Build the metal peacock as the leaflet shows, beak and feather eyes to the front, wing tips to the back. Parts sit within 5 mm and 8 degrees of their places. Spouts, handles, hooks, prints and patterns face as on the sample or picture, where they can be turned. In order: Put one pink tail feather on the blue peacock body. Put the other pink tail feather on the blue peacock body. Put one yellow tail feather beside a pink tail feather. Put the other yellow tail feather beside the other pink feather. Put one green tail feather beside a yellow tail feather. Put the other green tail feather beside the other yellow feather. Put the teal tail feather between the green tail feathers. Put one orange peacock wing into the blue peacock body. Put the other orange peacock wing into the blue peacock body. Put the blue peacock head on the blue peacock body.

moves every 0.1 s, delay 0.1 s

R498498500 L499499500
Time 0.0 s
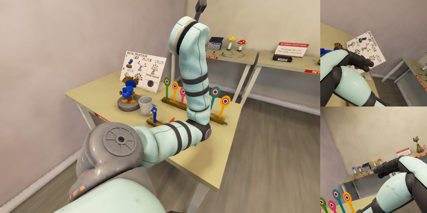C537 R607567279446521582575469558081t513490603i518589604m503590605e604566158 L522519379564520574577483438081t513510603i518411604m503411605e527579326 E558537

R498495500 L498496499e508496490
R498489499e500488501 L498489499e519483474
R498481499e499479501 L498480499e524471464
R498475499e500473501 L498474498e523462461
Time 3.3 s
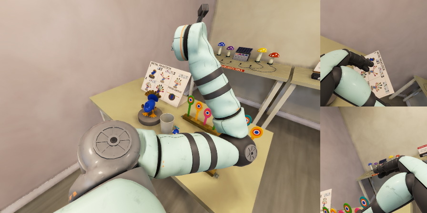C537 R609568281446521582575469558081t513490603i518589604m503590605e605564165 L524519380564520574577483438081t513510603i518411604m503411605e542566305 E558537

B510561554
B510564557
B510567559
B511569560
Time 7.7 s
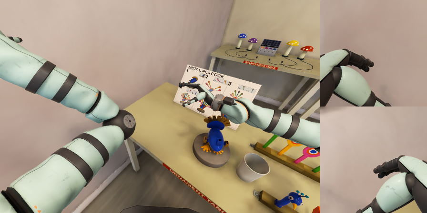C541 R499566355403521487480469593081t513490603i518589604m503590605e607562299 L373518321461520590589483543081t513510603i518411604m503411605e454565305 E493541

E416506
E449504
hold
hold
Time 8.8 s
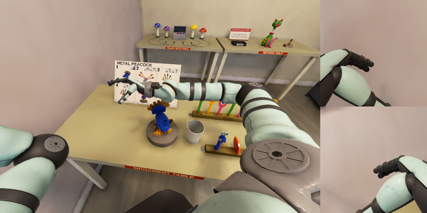C543 R454566347415521452448469579081t513490603i518589604m503590605e574561335 L349517270431520569567483572081t513510603i518411604m503411605e430564284 E472543

R499489503489501505500
R500484506483501508500
R502480509477502512500e498505500
R504475515472502515500
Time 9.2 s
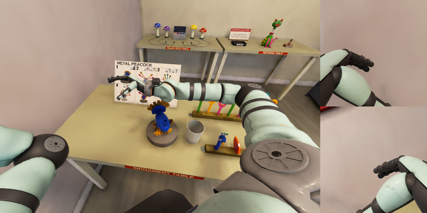C543 R454561349413507450450478584081t513490603i518589604m503590605e574562335 L349517270431520569567483572081t513510603i518411604m503411605e430564284 E472543

R506473522467502518500e496511499
R511471530461503522500e496514498
R517473538457504525500e496513498
R523479546453505529500e497516497
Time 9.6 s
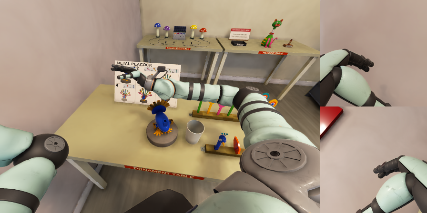C543 R458547362418454466455514588081t513490603i518589604m503590605e573567334 L349517270431520569567483572081t513510603i518411604m503411605e430564284 E472543

R529486553450506532500e496516497
R536498559448507535500e496517496
R542511562446509538500e496518495
R549524561445511541500e497517495
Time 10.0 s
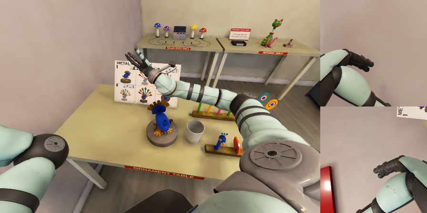C543 R471542385446417516447548570081t513490603i518589604m503590605e572572333 L349517270431520569567483572081t513510603i518411604m503411605e430564284 E472543

R558537559445514544500e499516494
R570546554446518547500e503515492
R584550547448524552500e507512491
R601550537452530557500e513509489
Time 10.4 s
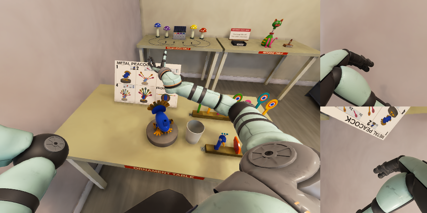C543 R498558413507444583423549540081t513490603i518589604m503590605e573579330 L349517270431520569567483572081t513510603i518411604m503411605e430564284 E472543

R615545523457536560500e520505487
R619537507463541562500e524501486
R613529491469543561500e525499485
R598519479475542558500e524497485
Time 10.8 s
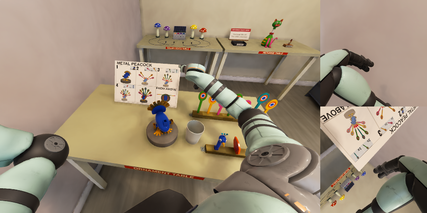C543 R547581425560536571422506563081t513490603i518589604m503590605e582581324 L349517270431520569567483572081t513510603i518411604m503411605e430564284 E472543

R580509472480539554500e522495486
R563501470484534548500e520494487
R550494470486529542500e518493487
R538490472489524536500
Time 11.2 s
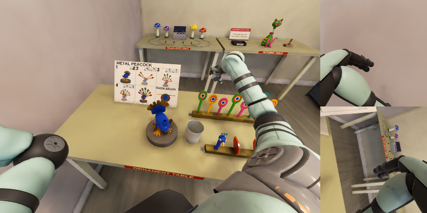C543 R584589411523596517480488597081t513490603i518589604m503590605e594579315 L349517270431520569567483572081t513510603i518411604m503411605e429564284 E472543

R530487476492519530500
R522487480494515524500
R515489485495511517500
R509491490497507511500
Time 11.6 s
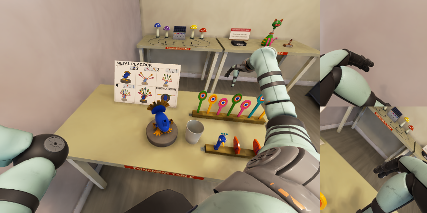C543 R595585402483598504510497599081t513490603i518589604m503590605e599577312 L349517270431520569567483572081t513510603i518411604m503411605e429564284 E472543

R504494494499503505500
R501497497
hold
hold
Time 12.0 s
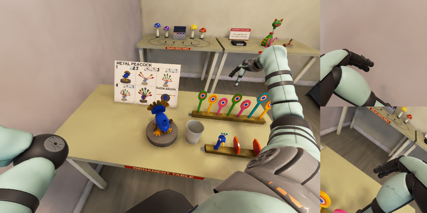C543 R597584400476597503514500599081t513490603i518589604m503590605e600577311 L349517270431520569567483572081t513510603i518411604m503411605e429564284 E472543

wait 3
R499497497
R499496496
hold
hold
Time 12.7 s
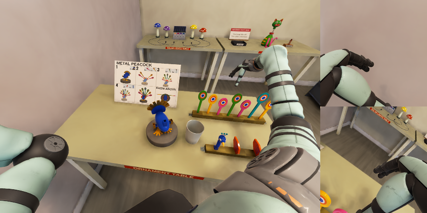C543 R597583399476597503514500599081t513490603i518589604m503590605e600576311 L349517270431520569567483572081t513510603i518411604m503411605e430564284 E472543

hold
R499505498t500505501i500495501m500494500
R499511498t500511501i500489501m500489500
R499515498t500511501i500488501m500488500
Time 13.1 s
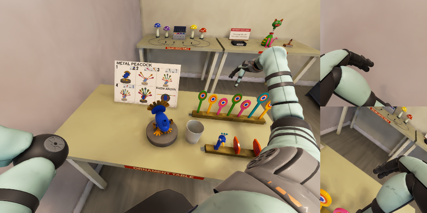C543 R596586399476597503514500599076t513495604i518583606m503584605e600578310 L349517270431520569567483572081t513510603i518411604m503411605e430564284 E472543

R500516498t500512500i500489500m500488500
R499516498t500511500i500489500m500488500
R499516498t500512500i500489500m500488500
R499516498t500512500i500489500m500488500
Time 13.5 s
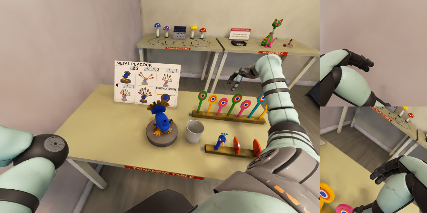C543 R596593399476597503514500599051t513507605i518570606m504571605e599581309 L349517270431520569567483572081t513510603i518411604m503411605e429564284 E472543

R499516498t500511500i500488500m500488500
R500516498t500510500i500494500m500495500
R499516498t500503500i500495500m500495500
R499516499t500504500
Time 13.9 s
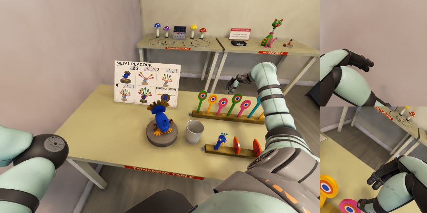C543 R596601399476597503514500599026t513520605i518559606m504559605e598585307 L349517270431520569567483572081t513510603i518411604m503411605e430564284 E472543

R499516498t500504499i500494499m500497499e494510499
R500514498t500502500i500499500m500499500
R499512498
R499510498
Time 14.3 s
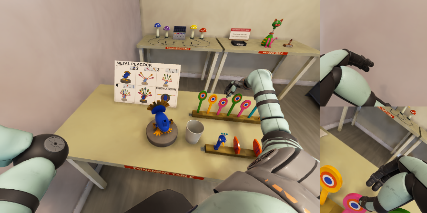C543 R596609399476597503514500599020t513523604i518555605m504556605e596590306 L349517270431520569567483572081t513510603i518411604m503411605e430564284 E472543

R500509498
R500508499
R499508499
R499507498
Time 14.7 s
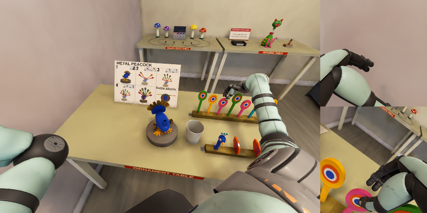C543 R596614399476597503514500599021t513522605i518556606m504556605e595592305 L349517270431520569567483572081t513510603i518411604m503411605e430564284 E472543

R500507498
R500507499
R499506499
R499502498
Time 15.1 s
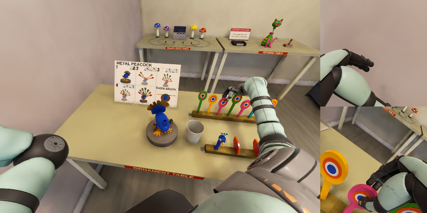C543 R596618399476597503514500599021t513522605i518556606m504556605e595593304 L349517270431520569567483572081t513510603i518411604m503411605e430564284 E472543

hold
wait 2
Rt500505500i500494500m500495500
hold
Rt500506500i500493500m500494500
